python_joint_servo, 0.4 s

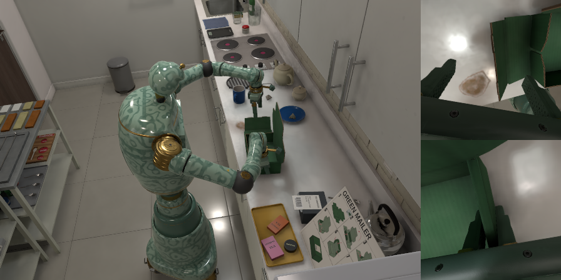R joints 73 26 -86 95 87 -100 109, 503 -101 22, 24 -3 -97, -13 -99 0, 15. L joints 88 44 -82 86 121 -104 47, 540 244 137, 4 -12 -99, -46 -88 9, 99. Torso joints 381. Base. Camera 161 -1229 1273, 5 75 -66, 99 -14 -8
right.servo_j([1.279, 0.453, -1.501, 1.658, 1.522, -1.747, 1.897])
right.gripper.move(0.015)
left.servo_j([1.528, 0.768, -1.424, 1.500, 2.106, -1.818, 0.816])
left.gripper.move(0.099)
torso.move(0.381)
base.move(0.000, 0.000, 0.000)

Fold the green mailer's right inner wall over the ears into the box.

right.servo_j([1.279, 0.453, -1.501, 1.657, 1.523, -1.746, 1.896])
left.servo_j([1.527, 0.803, -1.435, 1.437, 2.111, -1.766, 0.987])
